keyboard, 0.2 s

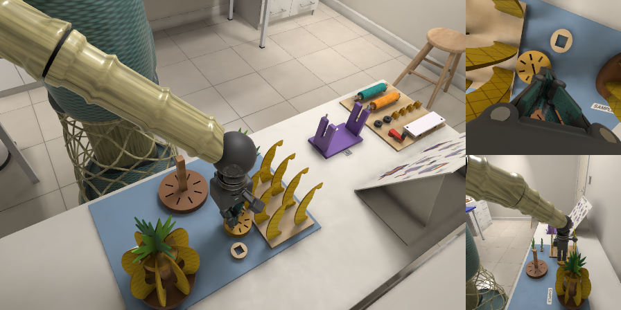R 25 696 395, 0 100 0, -85 0 -52, 0. Camera 760, 4 76 64, 100 -5 0

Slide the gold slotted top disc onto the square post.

> f5
